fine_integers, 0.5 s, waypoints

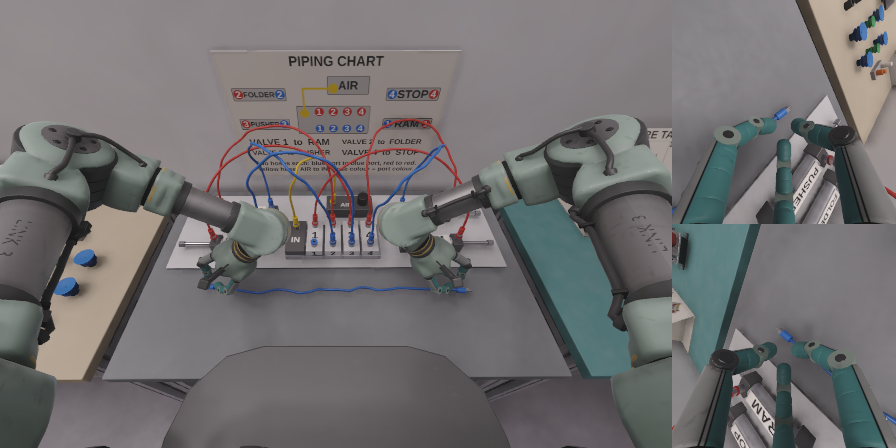R 431 -269 82, -5 -63 -77, 7 77 -63, 21, tips 0 -18 146, 16 9 146, -16 9 147. L 434 277 82, 3 64 -77, 2 77 64, 21, tips 0 18 147, 16 -10 147, -16 -9 146. Base. Head 0 50. Camera 104 0 671, 64 0 -77, 0 -100 0
43150,-26907,8164,-1339,-29363,10493,2069,0,-1809,14632,1619,921,14611,-1593,903,14652,43394,27741,8158,517,29332,10533,2058,0,1788,14683,1600,-950,14661,-1586,-929,14639,0,0,0,-1,8736

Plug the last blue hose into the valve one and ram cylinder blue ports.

43638,-27699,5138,-911,-29107,11271,2101,0,-1816,14631,1630,919,14607,-1676,954,14679,44415,27928,5127,1081,29091,11154,2034,0,1780,14682,1555,-911,14732,-1528,-879,14706,-3,-1,-1,-7,8732
